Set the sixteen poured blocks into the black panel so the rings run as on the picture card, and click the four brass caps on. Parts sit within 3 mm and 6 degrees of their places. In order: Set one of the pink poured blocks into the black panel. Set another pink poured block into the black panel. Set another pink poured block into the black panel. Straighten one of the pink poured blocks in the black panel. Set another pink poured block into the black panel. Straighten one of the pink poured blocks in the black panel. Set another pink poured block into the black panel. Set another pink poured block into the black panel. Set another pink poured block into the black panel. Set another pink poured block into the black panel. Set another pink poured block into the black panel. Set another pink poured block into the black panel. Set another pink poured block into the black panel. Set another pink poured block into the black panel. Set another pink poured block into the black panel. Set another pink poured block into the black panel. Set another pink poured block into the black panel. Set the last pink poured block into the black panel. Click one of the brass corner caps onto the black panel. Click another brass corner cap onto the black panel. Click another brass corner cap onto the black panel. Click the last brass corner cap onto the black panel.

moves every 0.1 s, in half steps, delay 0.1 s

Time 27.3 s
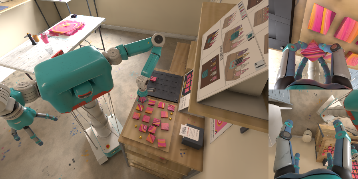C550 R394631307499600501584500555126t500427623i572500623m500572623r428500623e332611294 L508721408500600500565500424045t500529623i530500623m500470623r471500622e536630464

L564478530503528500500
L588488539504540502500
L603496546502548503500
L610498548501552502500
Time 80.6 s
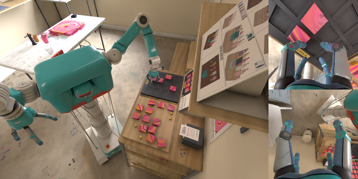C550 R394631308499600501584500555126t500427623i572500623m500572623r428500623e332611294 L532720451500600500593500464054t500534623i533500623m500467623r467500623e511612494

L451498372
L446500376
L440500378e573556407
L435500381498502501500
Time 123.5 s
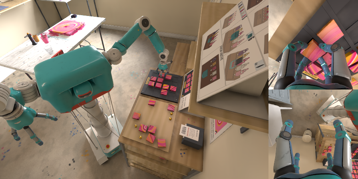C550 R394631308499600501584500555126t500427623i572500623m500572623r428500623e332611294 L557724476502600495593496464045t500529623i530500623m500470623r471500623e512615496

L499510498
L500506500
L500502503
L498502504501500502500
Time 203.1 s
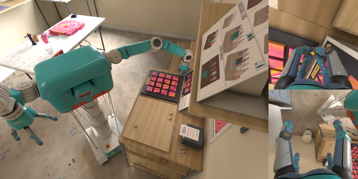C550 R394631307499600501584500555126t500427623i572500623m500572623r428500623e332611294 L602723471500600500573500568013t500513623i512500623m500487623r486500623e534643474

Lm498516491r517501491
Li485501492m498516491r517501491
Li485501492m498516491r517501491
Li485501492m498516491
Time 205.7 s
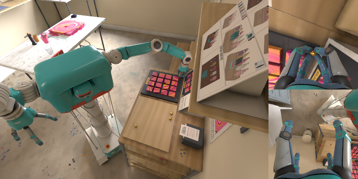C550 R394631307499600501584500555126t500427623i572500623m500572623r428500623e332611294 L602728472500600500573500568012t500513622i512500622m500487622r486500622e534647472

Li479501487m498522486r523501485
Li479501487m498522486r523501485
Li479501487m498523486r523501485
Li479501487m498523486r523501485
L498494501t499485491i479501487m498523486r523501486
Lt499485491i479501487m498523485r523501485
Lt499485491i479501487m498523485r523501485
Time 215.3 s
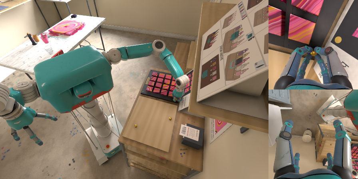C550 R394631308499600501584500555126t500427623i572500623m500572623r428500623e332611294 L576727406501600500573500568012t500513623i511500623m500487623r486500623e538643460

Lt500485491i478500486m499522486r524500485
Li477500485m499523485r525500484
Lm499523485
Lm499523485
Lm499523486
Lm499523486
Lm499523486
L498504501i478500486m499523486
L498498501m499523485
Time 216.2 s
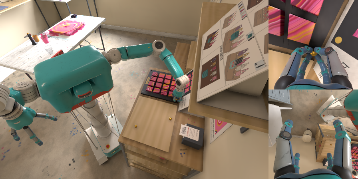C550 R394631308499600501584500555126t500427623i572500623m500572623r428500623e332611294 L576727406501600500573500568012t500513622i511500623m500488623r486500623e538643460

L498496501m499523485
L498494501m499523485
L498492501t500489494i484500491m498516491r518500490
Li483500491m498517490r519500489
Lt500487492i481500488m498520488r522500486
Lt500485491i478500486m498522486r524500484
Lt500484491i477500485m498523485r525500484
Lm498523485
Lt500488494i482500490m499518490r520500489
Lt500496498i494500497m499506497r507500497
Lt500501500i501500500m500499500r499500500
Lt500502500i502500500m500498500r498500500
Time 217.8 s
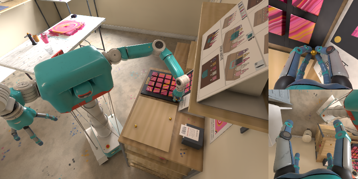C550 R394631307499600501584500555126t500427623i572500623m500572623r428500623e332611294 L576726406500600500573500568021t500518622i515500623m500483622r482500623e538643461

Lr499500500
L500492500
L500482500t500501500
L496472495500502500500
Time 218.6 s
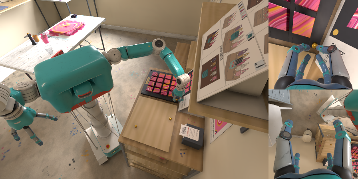C550 R394631308499600501584500555126t500427623i572500623m500572623r428500623e332611294 L573720400500600500580500560027t500520623i521500623m500480623r480500623e539641458

L455496402500548500500e510518436
L453500396500550500500e507520425
L451502399500548500500e503520423
L456504413500544500500
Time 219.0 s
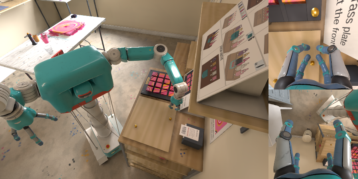C550 R394631307499600501584500555126t500427623i572500623m500572623r428500623e332611294 L563720378500600500596500528027t500520623i521500623m500480623r480500623e540646442

L466506430498536501500
L478508457498522501500
L490506480500510500500
L496504495
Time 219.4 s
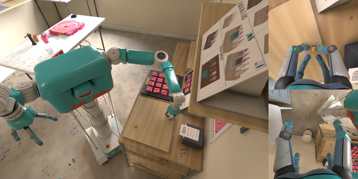C550 R394631307499600501584500555126t500427623i572500623m500572623r428500623e332611294 L557722365500600500600500506027t500520623i521500623m500480623r480500623e539649433

L498502501
L498500501
hold
hold
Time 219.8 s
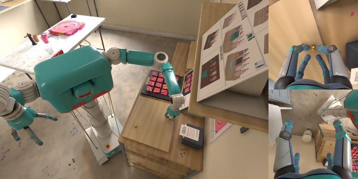C550 R394631307499600501584500555126t500427623i572500623m500572623r428500623e332611294 L557723365500600500600500505027t500520623i521500623m500480623r480500623e539649433

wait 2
L500502500
L500508500
L501516502
L501520502
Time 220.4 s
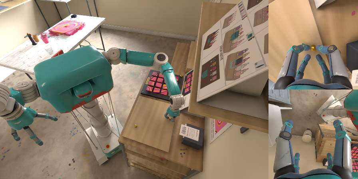C550 R394631307499600501584500555126t500427623i572500623m500572623r428500623e332611294 L557724364500600500600500505027t500520623i521500623m500480623r480500623e539650432

L500516503
L498510501
hold
hold
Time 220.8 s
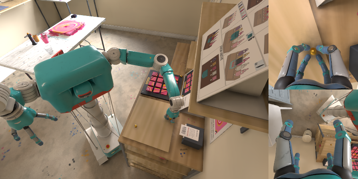C550 R394631307499600501584500555126t500427623i572500623m500572623r428500623e332611294 L557728365500600500600500505027t500520623i521500623m500480623r480500623e539652432

hold
Lt500496500i494500500m500504500r504500500
hold
Lt500496500m500505500r505500500
Lt500496500i494500499m500505500r505500500
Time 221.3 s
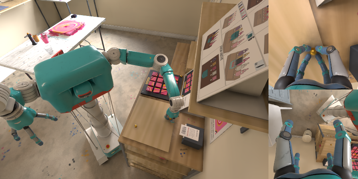C550 R394631307499600501584500555126t500427623i572500623m500572623r428500623e332611294 L557728365500600500600500505019t500516623i516500624m500484623r484500623e539652432

Lt500496500i494500499m500505500r505500500
Lt500496500i496500500m500505500r505500500
Lt500497498i494500497m500505497r506500497
Lt500491494i485500491m500514491r515500491
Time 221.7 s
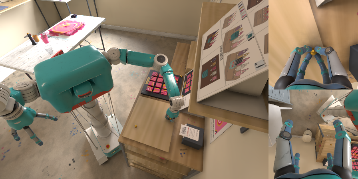C550 R394631307499600501584500555126t500427623i572500623m500572623r428500623e332611294 L557728365500600500600500505015t500514624i514500624m500486624r486500624e539652432

Lt500485491i477500484m500522485r522500485
Lt500489494i483500490m500516491r517500490
L498492501t500490495r516500491
L500482500
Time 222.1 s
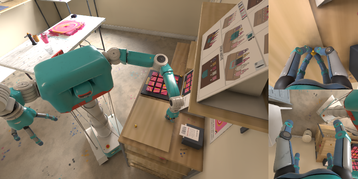C550 R394631307499600501584500555126t500427623i572500623m500572623r428500623e332611294 L557728365500600500600500505013t500513622i513500623m500487622r487500623e539652432

L501472504
L498464511
L494464532
L488474558
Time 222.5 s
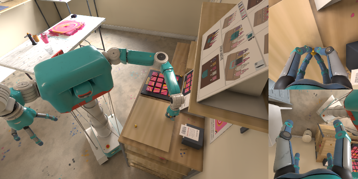C550 R394631307499600501584500555126t500427623i572500623m500572623r428500623e332611294 L557722366500600500600500505013t500513622i513500623m500487622r487500623e539649434

L485484588
L482492610
L478496623
L478496625
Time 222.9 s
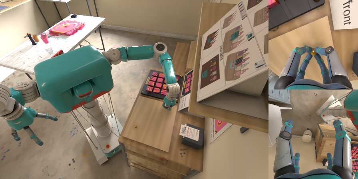C550 R394631307499600501584500555126t500427623i572500623m500572623r428500623e332611294 L553720390500600500600500505013t500513622i513500623m500487622r487500623e539640457

L478496625t500489494i482500490m500516491r517500490
L478496625
L477496628
L478496625t500490495i483500491m500515492r516500491
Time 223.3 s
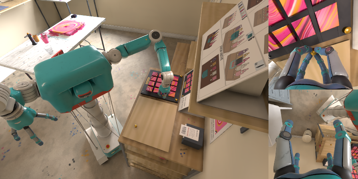C550 R394631308499600501584500555126t500427623i572500623m500572623r428500623e332611294 L549719415500600500600500505013t500513622i513500623m500487622r487500623e533631473

L478496625
L479496627500502500500
L477498628e441440541
L477498628e443450534
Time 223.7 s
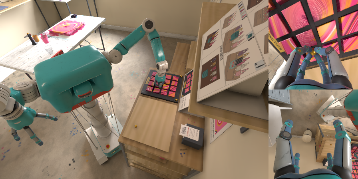C550 R394631307499600501584500555126t500427623i572500623m500572623r428500623e332611294 L544719443500600500600500505013t500513622i513500623m500487622r487500623e521616486

L478496625e446454527
L478496625e453460520
L478498625e456470518
L478500625e460482520
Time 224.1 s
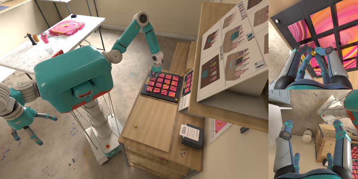C550 R394631308499600501584500555126t500427623i572500623m500572623r428500623e332611294 L539720474500600499600500505013t500513622i513500623m500487622r487500623e506604494

L480502614e465494523
L484504596e473502525
L488506571e484508519
L492506540e494508509
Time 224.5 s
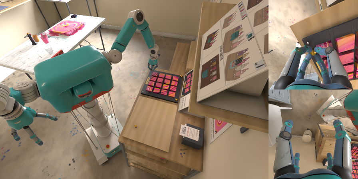C550 R394631308499600501583500555126t500427623i572500623m500572623r428500623e332611294 L536721493500600499600500505013t500513622i513500623m500487622r487500623e501604498

L497506517503500500500e501506502
L499504506e504504499
Le504502499
hold
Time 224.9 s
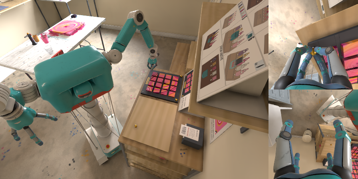C550 R394631308499600501584500555126t500427623i572500623m500572623r428500623e332611294 L535722497500600500600500505013t500513622i513500623m500487622r487500623e500605499

hold
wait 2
L500498500
hold
hold
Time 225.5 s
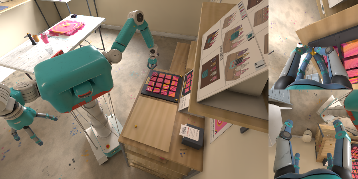C550 R394631308499600501584500555126t500427623i572500623m500572623r428500623e332611294 L535722497500600500600500505013t500513622i513500623m500487622r487500623e501605499

L500504500
L502512499i483501490r516501491
L502512499499500498500
L500510500
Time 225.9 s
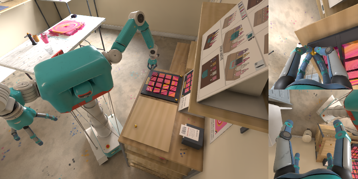C550 R394631308499600501584500555126t500427623i572500623m500572623r428500623e332611294 L536724497500600500600500505013t500513622i513500623m500487622r487500623e502606499

L498510501
L498510501
L500510500
L500508500
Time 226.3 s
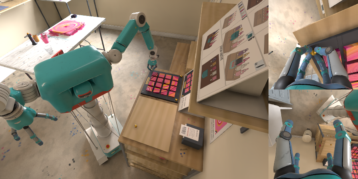C550 R394631308499600501584500555126t500427623i572500623m500572623r428500623e332611294 L536727497500600500600500505013t500513622i513500623m500487622r487500623e504608498

L500508500t500489494i482501489r517501490
L500512500t500488493i480501488m501518490r520501488
Lt500486492i478501486m501520488r522501486
Lt500486492i477501485m501521487r522501486
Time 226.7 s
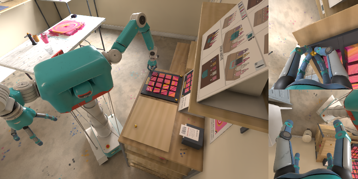C550 R394631307500600501584500555126t500427623i572500623m500572623r428500623e332611294 L536728497501600500600499505012t500513622i513500622m500487622r487500622e505608498

Li477501485m501521487r522501486
Li477501486r522501486
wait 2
L500504500
L500498500
L500494500
L500494500i477501485m501521488r522501486
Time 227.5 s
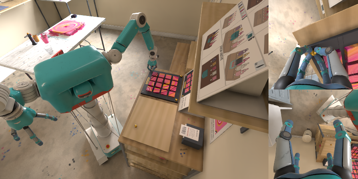C550 R394631308499600501584500555126t500427623i572500623m500572623r428500623e332611294 L536728497500600500600500505012t500513622i513500623m500487622r487500622e505608498

L500494500t500490495i483501490m501514493r516501491
Lt500489494i481501489m501517491r518501490
Lt500487493i478501487m501519489r520501488
Lt500485491i476501484m501521486r523501485
Li476501484r523501485
Li476501484r523501485
Lt500489494i482501489m501516491r518501490
Lt500496498i493500497m500506497r506500497
Lt500501500i501500500m500499500r499500500
Lt500502500i502500500m500498500r498500500
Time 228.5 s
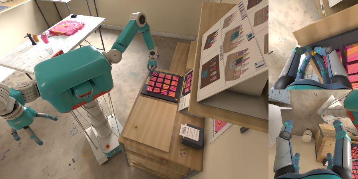C550 R394631308499600501584500555126t500427623i572500623m500572623r428500623e332611294 L536727497500600500600500505014t500514622i513500623m500486623r486500623e504608498

Lt500503500i503500500m500497500r497500500
Lt500504500i503500500m500497500r496500500
Lt500502500
L498498501t500502500i503500500m500497500r497500500
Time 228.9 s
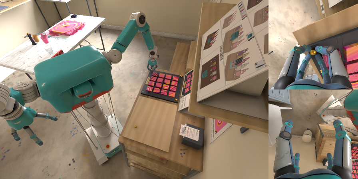C550 R394631308499600501584500555126t500427623i572500623m500572623r428500623e332611294 L536727497500600500600500505021t500517623i517500623m500483623r483500623e504607498

Lt500502500i503500500r498500500
Lm500498500
L498496501r499500500
L498490501t500501501r499500500
L500480500
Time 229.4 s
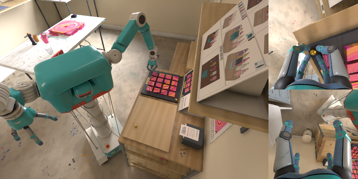C550 R394631308499600501584500555126t500427623i572500623m500572623r428500623e332611294 L536727497500600500600500505026t500520622i520500623m500481623r481500623e504607498

L500472493
L497468482500502500500
L492474456500506500500
L488482427500508500500
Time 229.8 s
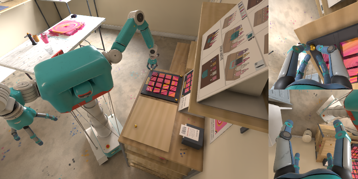C550 R394631308499600501584500555126t500427623i572500623m500572623r428500623e332611294 L535722495500600500600500504027t500520623i520500623m500480623r480500623e501604498

L485492399500510500500e519488476
L481498380498512501500
L476500373498514501500
L472500374500514500500
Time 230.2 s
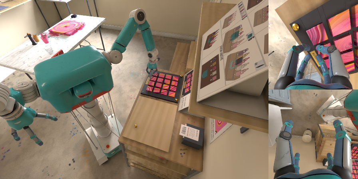C550 R394631308499600501584500555126t500427623i572500623m500572623r428500623e332611294 L532719474500600500600500496027t500520623i520500623m500480623r480500623e504601493

L472500374500512500500
L472498374500512500500
L470498375500512500500
L468500375498512501500
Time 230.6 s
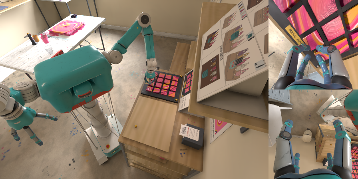C550 R394631308499600501584500555126t500427623i572500623m500572623r428500623e332611294 L525719446500600500599500486027t500520623i520500623m500480623r480500623e514608489

L465500374498514501500
L464500377500514500500
L463500376500512500500e567592419
L462498377498512501500
